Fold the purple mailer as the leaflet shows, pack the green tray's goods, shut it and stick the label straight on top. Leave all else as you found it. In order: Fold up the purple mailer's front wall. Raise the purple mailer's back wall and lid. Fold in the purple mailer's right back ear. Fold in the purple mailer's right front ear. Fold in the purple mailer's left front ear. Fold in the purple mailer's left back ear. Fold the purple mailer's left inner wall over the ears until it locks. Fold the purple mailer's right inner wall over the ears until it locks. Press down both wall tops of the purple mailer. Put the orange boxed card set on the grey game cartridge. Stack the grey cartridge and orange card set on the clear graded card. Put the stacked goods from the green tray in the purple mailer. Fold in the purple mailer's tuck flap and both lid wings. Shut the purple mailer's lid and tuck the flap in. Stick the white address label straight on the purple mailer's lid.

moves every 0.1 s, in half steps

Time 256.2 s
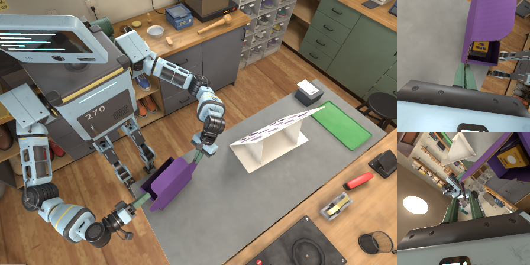C557 R454723313569511572457585528026e349723312 L501738357465587465428499569002e506710450

R494504479452458472500
R499508484441450461500
R500508485436448458503
R500508485436448458500
R498508486436450458500
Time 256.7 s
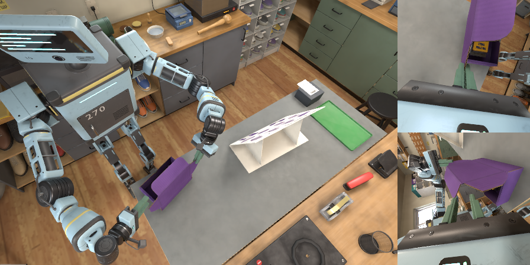C557 R453725308540537584493592462029e371707312 L502739357465587465428499569002e506710450

R500508485436450458500
R499510484436450458500
R499508484435448456500e507462494
R499508482435448456500
R501508481436450458500
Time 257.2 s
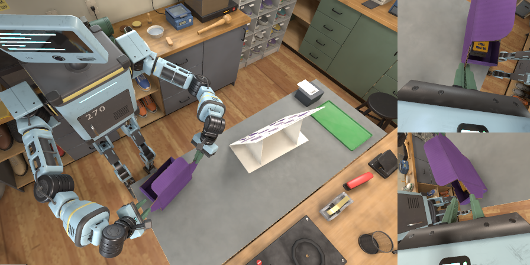C557 R453728304526572564550547427029e377696312 L502739357465587465428499569002e506710450

R501508481436450458500
R501508481435450456500
R500506487451462466500
R499504496477482486500
hold
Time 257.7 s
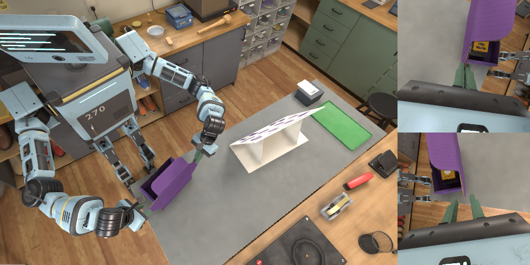C557 R453729301530587539579501438029e367697308 L501739357465587465428499569002e506710450

R500500500502500499500
hold
hold
hold
hold
R507518508500502500500
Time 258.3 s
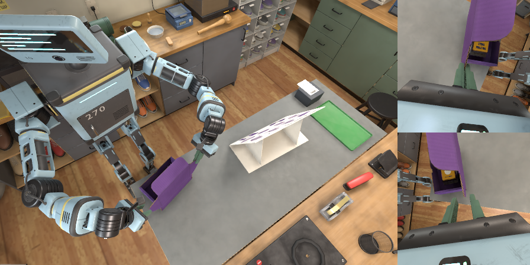C557 R453729301530586540579501438029e367697308 L502739357465587465428499569002e506710450

R513536515500504500497
R516546518500504500500
R513540517500504500474e499516502
R507524510
R502508501
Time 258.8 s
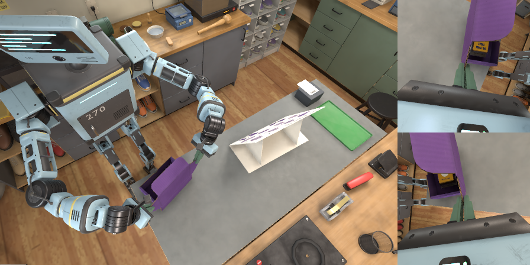C557 R456739305531587539577501436003e368702308 L502739357465587465428499569002e506710450

hold
R500502500500504500500 L498500501500496500500
R495502506498526499500 L493500504500472500500
R491502513498548499500 L486500508500448500500
R488502516499558498500 L478500511500438500500
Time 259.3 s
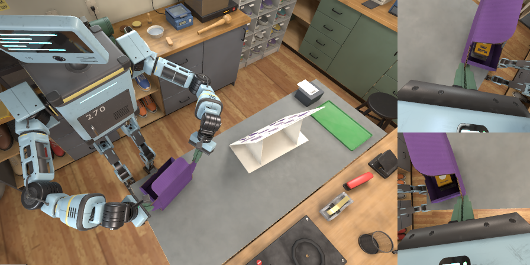C557 R456739306536587534568501426002e362704307 L501739358471587460419499558002e506712455

R489502518499560498500 L478500509500436500500
R493500519499562498500 L479500506500434500500
R493500521499564496500 L478500502498434501500
R494502523499566496500 L475502501498436501500
R494502523498566494500 L475502501498436501500
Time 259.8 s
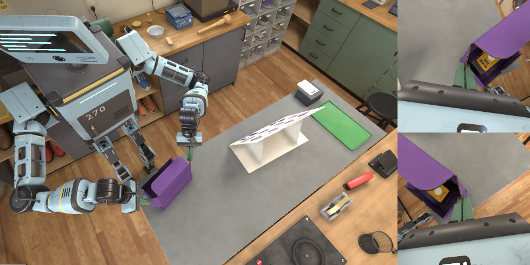C557 R453739311550586508516499401002e351708305 L495739360501586449400502501002e506716460

R498502523498564492500e503508503 L475502499496436499500
R500502523497564490500 L476504497496436499500
R500502523499564488500 L476506495494436500500
R503504524498564486500 L476506495491436498500
R503504524497564484500 L476508495489436497500
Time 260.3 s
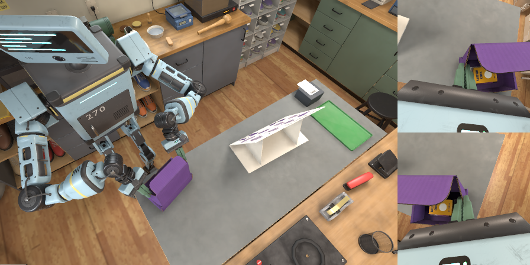C557 R452740318550583475457498410002e357713308 L488739359534582454417502444002e500722448

R500506523494560481500 L476510495484440496500
R493510521489540476500 L476514503480460489500e474524476
R486516517481520470500 L479520512477482479500e488520508
R482520516477506469500 L480524518476494476500
R479524514475502470500 L480528518476498474500
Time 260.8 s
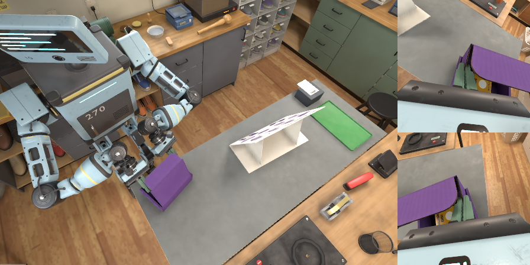C557 R451743324552568448427503431002e358722313 L482742360560567456443497418002e494729443

R481524512475500470500e460532507 L484528517477500471500
R482526509473498470500e460530507 L486530517479502471500
R484528509473498470500e464532513 L486532517477502471500
R484528509475498472510e469532515 L487530514480502473500
R489516505484500482500 L493520510487502485500
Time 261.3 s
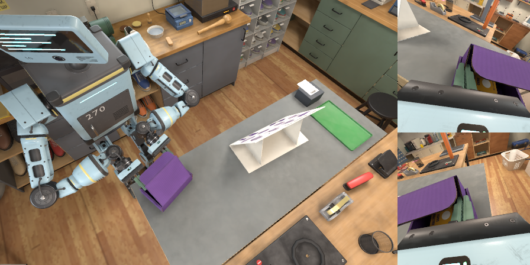C557 R446751328569534436430506429003e348730316 L477750364574533442440494420002e491735450

L499510504497500497500
hold
R499502502
R479494514
R459486518
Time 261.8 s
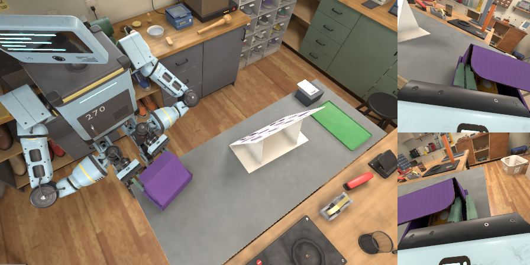C557 R443751330569531435430506429012e346732317 L476751365575531442440494420002e491736450

R455490475499498502500
R464496425496494507506e429448462
R490486415490480524500
R516470435483466540510
R539460455478456552500
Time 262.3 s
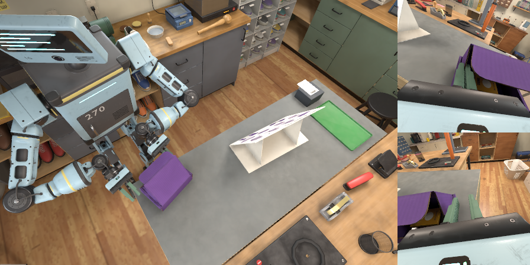C557 R437746316572539443442490419024e333717308 L476751365575531442440495420002e491736450

R550452471476450561505e528388459
R552450500475446564500e553384468
R549452532473446564506
R544456564473446564500
R541460590475448564504
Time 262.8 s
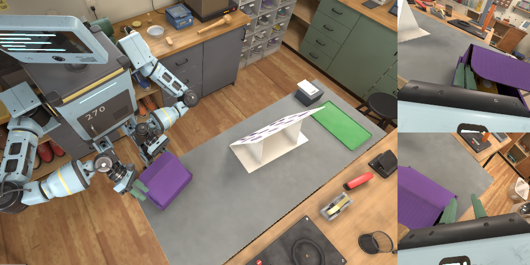C557 R451733319564569466504453412035e349689301 L476751365575531442440495420002e491736450

R540468601477452559500
R540480603480458554500e624430547
R541494605482464545500e619448559
R543504604485470536500e611468568
R538514595488474531500
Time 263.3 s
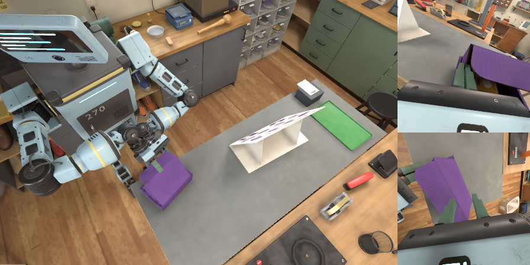C557 R461729344542587473554452431039e382672314 L476751365575531442440494420002e491736451

R532518580490480524503
R520526546496488514500
R508536514
R501526498
R499510498499500498500
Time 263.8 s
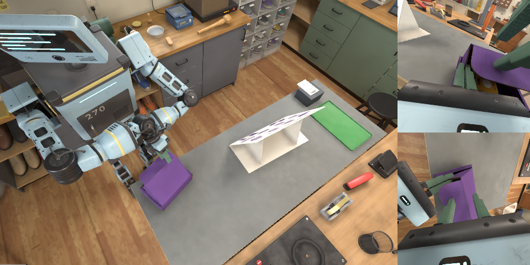C557 R467736358532591473569458441042e393675323 L476751365575530442440495420002e491736451

hold
hold
hold
hold
L500502500501500502510
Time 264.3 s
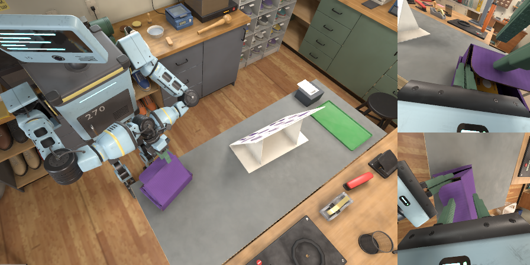C557 R467736358532591472569458441042e393675323 L476751365575531442440495420002e491736451

hold
hold
hold
L494496508
L481488526
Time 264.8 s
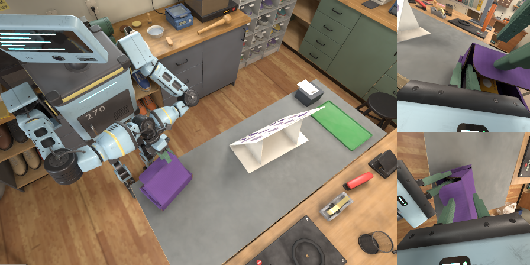C557 R467736358532591472569458441042e393675323 L476751366575531442440494420012e491736451

L494488543e512496528
L542496552501502502503e535474565
L584510544501506510495e551452596
L598520522503512526500e553432603
L593524498506520542493
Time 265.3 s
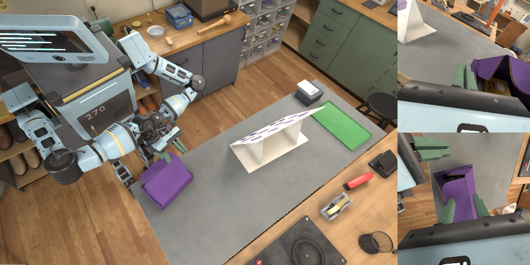C557 R467736358532591472569457441042e393675322 L491752376566542438436488424000e500727469

L581526477509524554500
L565526465510526557500
L543516456507524552500
L526512453505522546500
L518512453507522546500
